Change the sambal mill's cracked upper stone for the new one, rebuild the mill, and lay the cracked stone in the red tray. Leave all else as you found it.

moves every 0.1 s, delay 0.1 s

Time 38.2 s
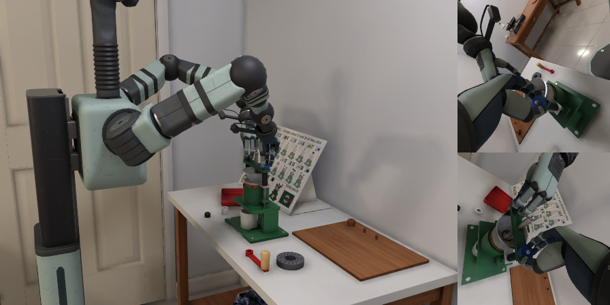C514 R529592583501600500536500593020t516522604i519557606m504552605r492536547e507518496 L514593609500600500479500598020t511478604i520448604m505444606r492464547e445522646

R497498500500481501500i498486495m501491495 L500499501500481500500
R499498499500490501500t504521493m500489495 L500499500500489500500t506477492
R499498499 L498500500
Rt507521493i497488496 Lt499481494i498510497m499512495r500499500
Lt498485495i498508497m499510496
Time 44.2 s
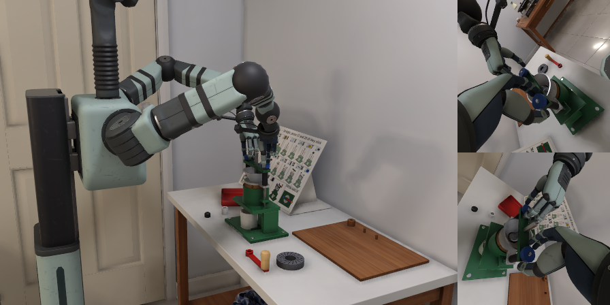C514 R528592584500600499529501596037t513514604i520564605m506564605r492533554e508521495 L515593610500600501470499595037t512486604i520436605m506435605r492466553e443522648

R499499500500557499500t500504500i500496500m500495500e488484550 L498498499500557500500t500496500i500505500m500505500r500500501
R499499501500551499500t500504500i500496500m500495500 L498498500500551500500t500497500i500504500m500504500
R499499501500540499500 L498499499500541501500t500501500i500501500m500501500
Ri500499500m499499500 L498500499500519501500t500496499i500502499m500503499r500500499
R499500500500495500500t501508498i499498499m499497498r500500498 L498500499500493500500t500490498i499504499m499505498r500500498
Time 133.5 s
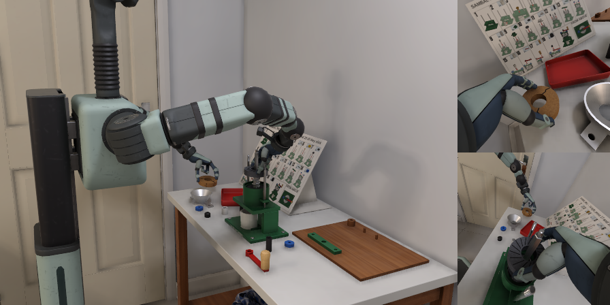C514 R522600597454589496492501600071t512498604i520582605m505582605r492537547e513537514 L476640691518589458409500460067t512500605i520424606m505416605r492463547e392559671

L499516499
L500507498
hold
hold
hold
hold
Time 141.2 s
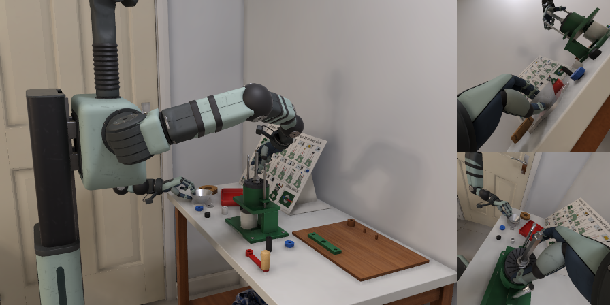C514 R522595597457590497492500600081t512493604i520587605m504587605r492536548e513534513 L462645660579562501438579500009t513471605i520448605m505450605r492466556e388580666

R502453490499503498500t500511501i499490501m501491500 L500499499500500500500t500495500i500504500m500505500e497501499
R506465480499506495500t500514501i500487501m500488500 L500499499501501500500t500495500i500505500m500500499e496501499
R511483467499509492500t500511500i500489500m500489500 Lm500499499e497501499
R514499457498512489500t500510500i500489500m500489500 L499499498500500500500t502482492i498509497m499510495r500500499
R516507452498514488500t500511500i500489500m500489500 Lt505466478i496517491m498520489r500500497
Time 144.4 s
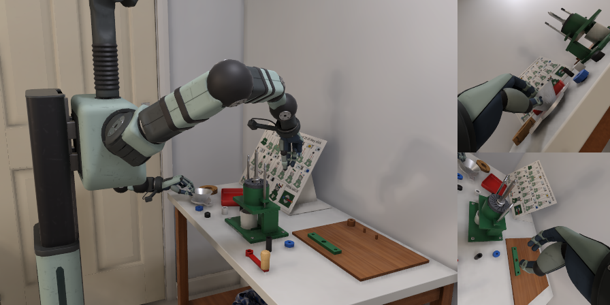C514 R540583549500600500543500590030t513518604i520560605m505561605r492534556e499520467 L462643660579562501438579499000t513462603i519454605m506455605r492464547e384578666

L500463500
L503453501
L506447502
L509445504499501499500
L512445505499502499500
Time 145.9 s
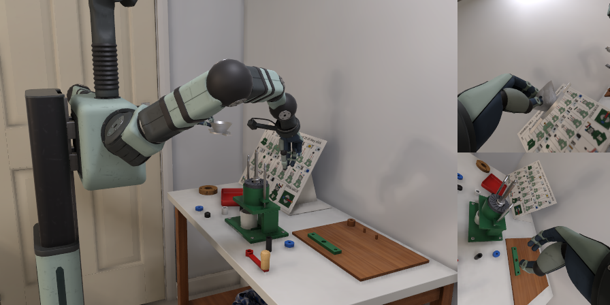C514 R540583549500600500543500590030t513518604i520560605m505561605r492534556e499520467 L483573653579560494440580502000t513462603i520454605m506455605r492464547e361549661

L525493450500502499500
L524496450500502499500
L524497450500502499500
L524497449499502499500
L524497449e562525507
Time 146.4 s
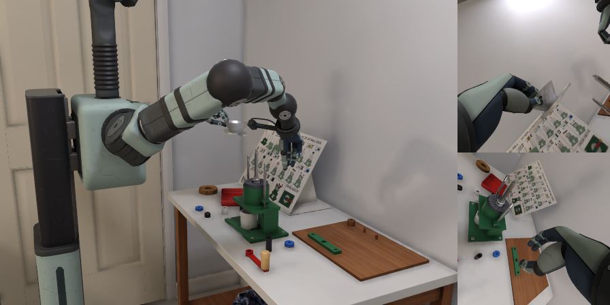C514 R540583549500600500543500590030t513518604i520560605m505561605r492534556e499520467 L496569627580560490440580504000t513462603i520454605m506455605r492464547e381558669

L524497450500502500500
L523499452500502500500
L522502455500502499500
L514515467
L507528483
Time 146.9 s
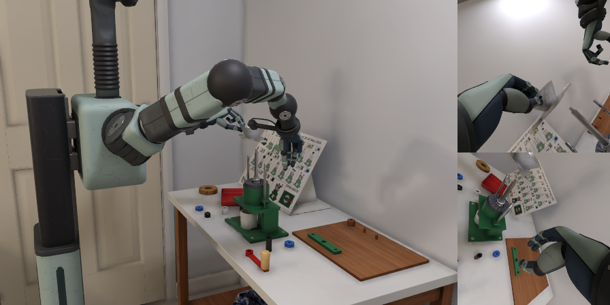C514 R541583549500600500543500590030t513518604i520560605m505561605r492534556e499519466 L509569602580559487441581505000t513462603i520454605m506455605r492464547e414570669

L501530495t505461470e502535488
L498525500
L498514501
L499505500
hold
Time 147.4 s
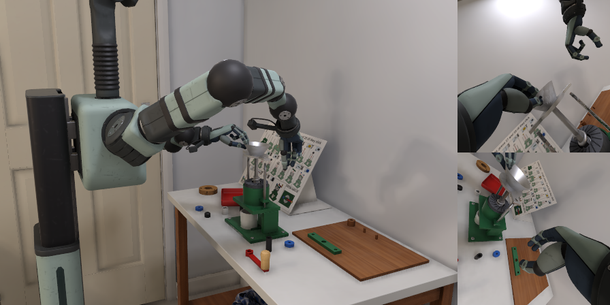C514 R540583549500600500543500590030t513518604i520560605m505561605r492534556e498520466 L511581598580559487441581505000t513462603i520454605m506455605r492464547e417584663

hold
hold
hold
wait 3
L498500499502501498500
L498502499504501496500
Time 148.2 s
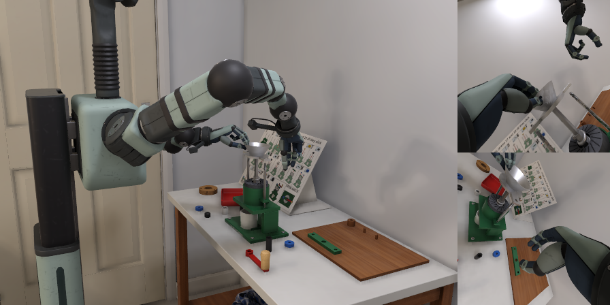C514 R541583549500600500543500590030t513518604i520560605m505561605r492534556e498520466 L511582598580559487441581505000t513462603i520454605m506455605r492464547e417584663

L498502500505501495500
L498502500504500496500
L498501500502500497500
hold
hold
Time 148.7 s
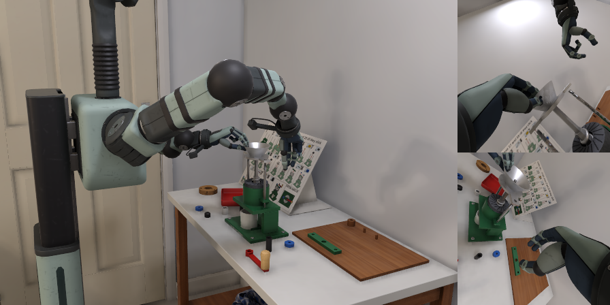C514 R541583549500600500543500590030t513518604i520560605m505561605r492534556e498520466 L511583598583555490446584511000t513462603i520454605m506455605r492464547e416587662

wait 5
Lt504461471m497525481
hold
hold
R488501506500503500500 L498500499501500500500
R477506512500507500500 L498501499
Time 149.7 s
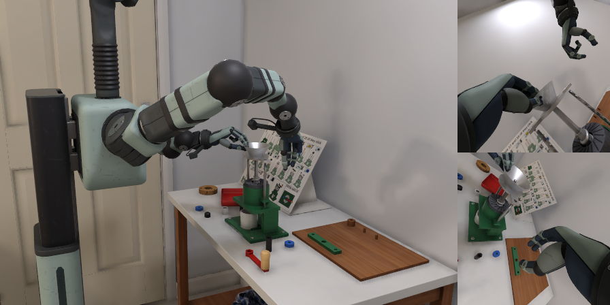C514 R541583549500600500543500590030t513518604i520560605m505561605r492534556e498520466 L511583598583554489447584511000t513462604i520454605m505455605r492464547e416587662

R472519515500512500500 L498503500
R474534514500515500500 L499505500
R483547509500516500500e517511521 L499506500
R493554503500515500500e520519521 L500505500
R498556500500514500500e520523522 L500503500
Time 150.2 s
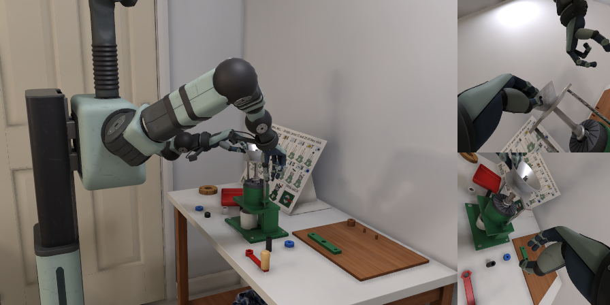C514 R530596555500600500561500579030t513518604i520560605m505561605r492534556e502520473 L511585598583555490446584512000t513463604i520454605m506455605r492464547e416588662

R499555499500513500500e519525524
R499554499500513500500e518527524 L498499499
R499551499500512499500e516528523
R499541500500510499500e513527520
R498529500500507500500e508519513
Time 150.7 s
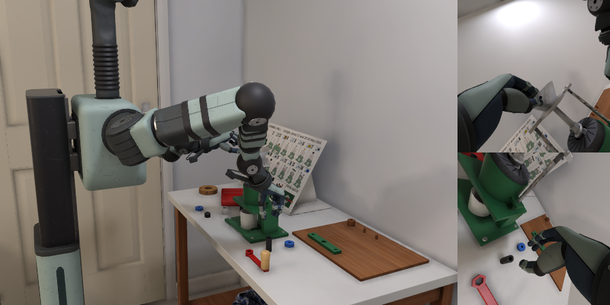C514 R530626555500600500579500562030t513518604i520560605m505561605r492534556e512533485 L511586598583555490446584512000t513463604i520454605m505455605r492464547e416588662

R499515499e504510508
hold
hold
hold
R499499500
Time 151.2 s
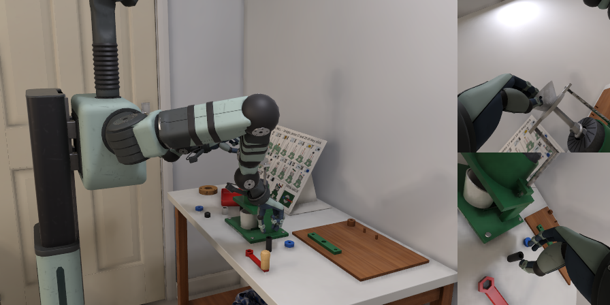C514 R529634555500600499582500557030t513518604i520560605m505561605r492534556e514538489 L511586598583555490446584512000t513463604i520454605m505455605r492464547e415588662

hold
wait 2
R499508500501501500500 L499508499
R500517501t500501500i500498500m500498500 L499519499
R500521500t500504500i500495500m500495500 L499528500
R499518500i500495500m500495500 L499532500
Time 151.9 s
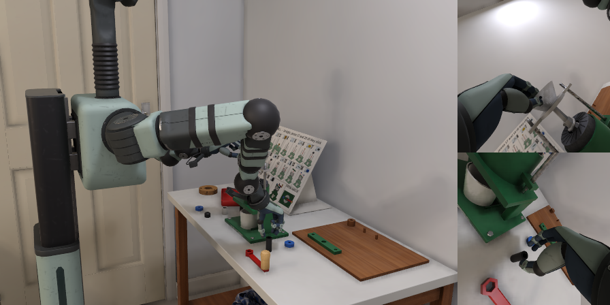C514 R530638556500600500583500556029t513519604i520559605m505560605r492534556e515541490 L511591598583555490446584512000t513463604i520454605m505455605r492464547e415590661

R498511499500501499500t500504500i500495500m500495500 L498530500e494514493
Rt500503500i500495500m500495500 L498525499t503469481i496519490m498520487e495512494
R499499500500500500500t500503500 L498514499501501499500t500488495i499507497m499508496e497506497
R500499500500498500500t500503501i500498500 Lt500501500i500499500m500499500
Rt500503500 L499501500500500500500
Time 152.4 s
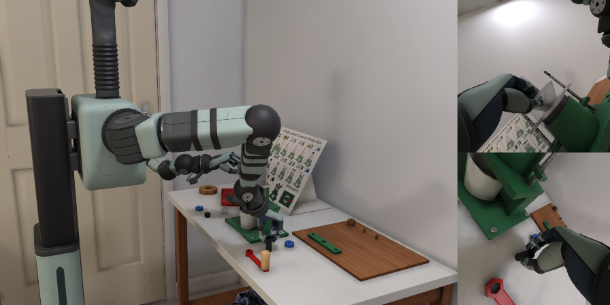C514 R530642556500600500583500556016t513524604i520552605m505552605r492534556e516545491 L511603598584554490447584513000t513464604i520453605m505454606r492464547e412596658

R499499499501500500500t500507498i499496498m500496498r500500499 L499500499499499501500
Rt501517494i499490497m499490496r500500497 L499500499t500500499i500500499m500500499
R499499500500501500500t502519493i498489497m499489496 L499500499501501500500t500503499i500498499m500498499
Rt502517494i499490497 Lt500509500i500494499m500494499r500501502
Rt501514495i499492497m500492497r500500498 L499499500500500500500t500513501i500489500m500490499r500502505
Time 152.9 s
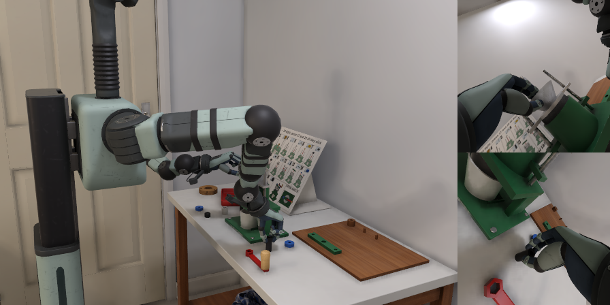C514 R530642556500600501583499556010t513527604i520550605m504550605r492534553e515545491 L511604598583555490447584513003t513466603i520450605m506451605r492464547e412596658

Rt500510497i499494498m501495498r500500498 Li500490500m500492500r500502506
Rt500507498i499496499m501497499r500500498 Li500496501m500496501r500501505
Rt500505499i499498499m500498499r500500498 Lt500502500i500501500r500500504
Rt500503499m500498499r500500498 Li500503500m500501500r500500503
Rt500504499r500501499 L498498500
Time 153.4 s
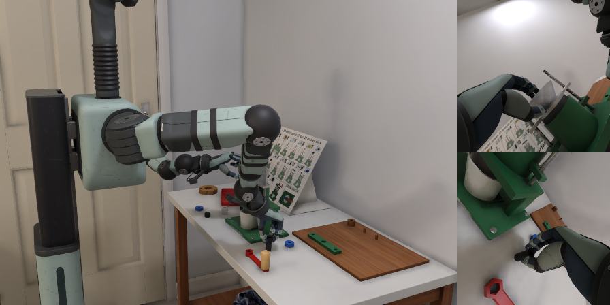C514 R530642556500600500583499556012t513526604i520550605m505550605r492534550e515545491 L511604598583555490446584512023t513478604i520441605m506443606r492466554e412596658

R499496499t501511497i499495499m500495498 L492492500
R499492499t501517494i499492497m499492496r500501499 L485484501
R499489499t501517494 L482475501
R499488500t501517494i498491497m500491496r500501498 L483468503t500503500i500498500m500498500
R500479500 L488466512500499503500t500504500i500496500m500496500
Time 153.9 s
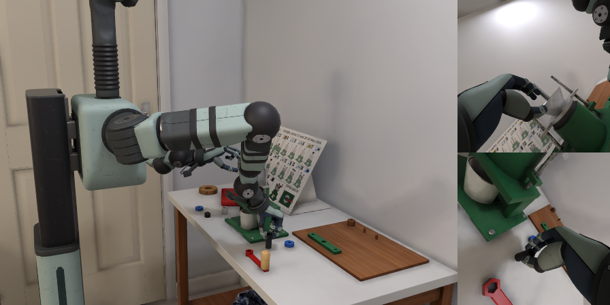C514 R529639555500600501583499556010t513527604i520549605m505550605r492535549e515543491 L505596599583555490446584512022t513478604i520443605m506443605r492466555e410593660

R500470499i498491497 L495468523500499507500i500497500
R499458499m499491496 L503476536501499512500
R499451499e489470490 L509487545501498515500
R499447500500501500500e487469490 L511494550500496517500
R499447499500502500500e485469491 L511499549500496518500
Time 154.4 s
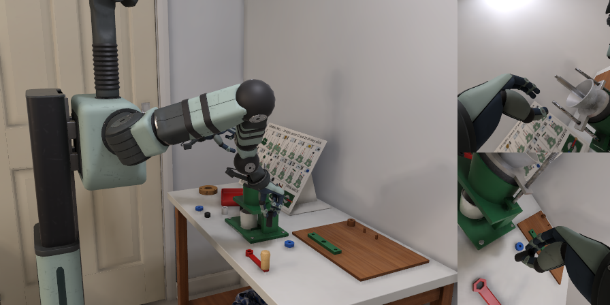C514 R530619555500600501583499556010t513527604i520549605m505549605r492536547e511531487 L506585615572569493432572512029t513482604i520440605m506439605r492466555e401569670

R499447499e483469492 L510506543500497519500
R500447499499502500500e482470492 L509515536500497519500
R500447500 L507525526500497519500
R499448502500502500500 L505533518501497519500
R498451511500502500500 L504541510501497518500e524507498
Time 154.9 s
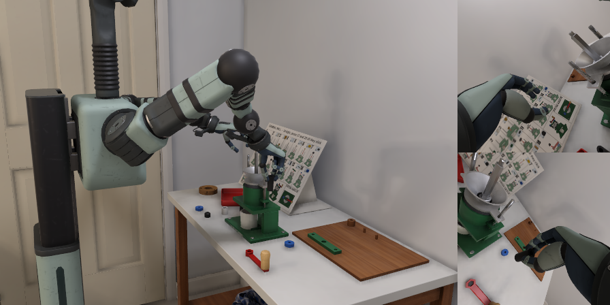C514 R530591556500600501585499553010t513527604i520549605m505549605r492536547e502515482 L510593635546589496412546507029t513482604i520440605m506439605r492466555e402559672

R497457523500502500500 L503547503501497517500
R496469537500502500500 L502552501501498517500
R496482546e497490546 L501552500501498517500
R496493548500502500500e499497550 L501550500501497517500
R496500544 L501546499501497515500
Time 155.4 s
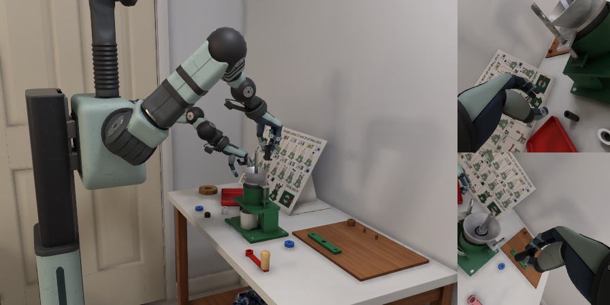C514 R528575573500600501587499550010t513527604i520549605m505549605r492536547e496504495 L511619637516599499401516504029t513482604i520440605m506439605r492466555e415563670

R497508529 L501535498501498512500
R497514513 L500525498501499508500
R498511502 L500512498501500504500
R499505498
L499499499500500500500
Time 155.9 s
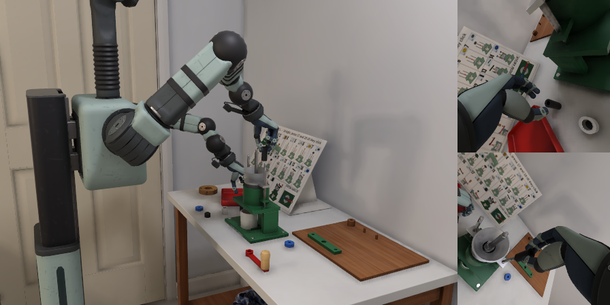C514 R527579584500600501587499549010t513527604i520549605m505549605r492536547e497505509 L511634637500600500400500501029t513482604i520440605m506439605r492466555e425567666

L499499499
hold
hold
hold
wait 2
R500500499500500499500 L500509498
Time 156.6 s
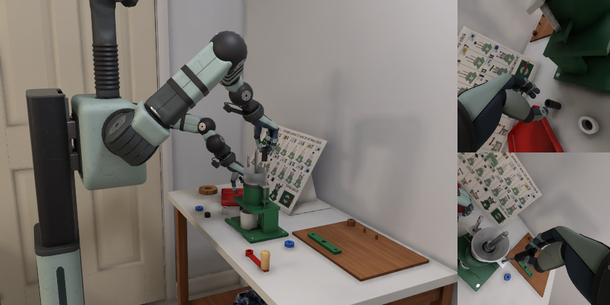C514 R527579584501600501587499549010t513527604i520549605m505549605r492536547e497505509 L511634637500600500400500501029t513482604i520440605m506439605r492466555e425567666

R500502499501500498500 L500518497500499500500t500499500i500501500m500502500
R500504499 L500522497t500495500i500504500m500505500
R500505499501500499500 L500519499m500505500
R500506498 L499512499500501500500t500496500i500504500m500505500
R499507498 Lt500497500i500504500m500505500
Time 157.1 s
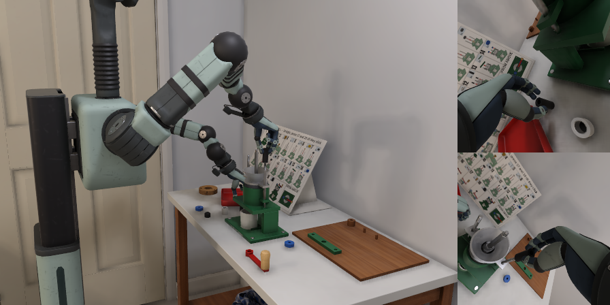C514 R528581584503600502587497549010t513527604i520549605m505549605r492536547e497506509 L511642637500600500400500500022t513478604i520443605m506443605r492466555e426570665

R499511499 L500499499500500499500t500497500i500504500m500505500
R499517499 L499499499500498500500t500497500i500504500m500505500
R499525499 L499499499500499500500t500496500i500504500m500505500
R499530499 Lt500501500i500504500m500500499
R499529499 Li500504500m500500499
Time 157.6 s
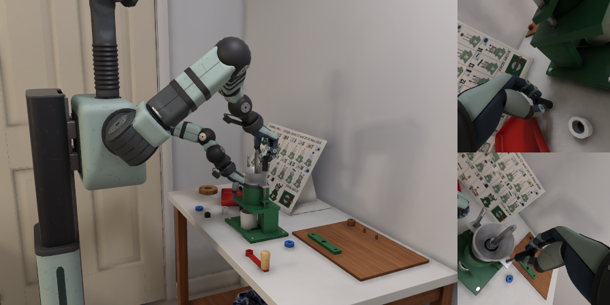C514 R528589584503600502587497549010t513527604i520549605m505549605r492536547e500509511 L511643637500600500400500500013t513475605i520448605m506449606r492466555e426571665

R499524499t501513496i499493497m500493497 Li500505500
R499514498500501500500t500504499i500498499m500498499 Lt500499500i500502500
Rt500499500i500501500m500501500 Lt500491498i499502499m499503499r500500499
Lt501487497i499503498m499505498r500500497
R500500499i500501500m500501500 Lt501490498i499502499m500504499
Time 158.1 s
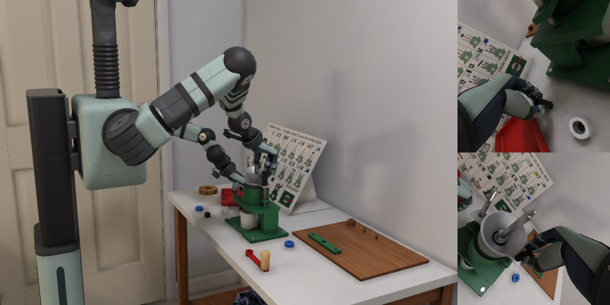C514 R528599584503600502587497548012t513525604i520550605m505550605r492536547e503514515 L511643637500600500400500500013t513476605i520452605m505449605r492466555e426571665

R500500499t500499500i500501500m500501500 Lt501491497i499505498m500505498
Rt500497500i500503500m500503500 Lt501490497i499506498r500500498
Rt500493500i499508500m500509500r500499502 Lt501489496m500506497r500500498
Rt500493500i500509500r500499504 Lr500500498
Rt500496500r500498505 Lr500500498
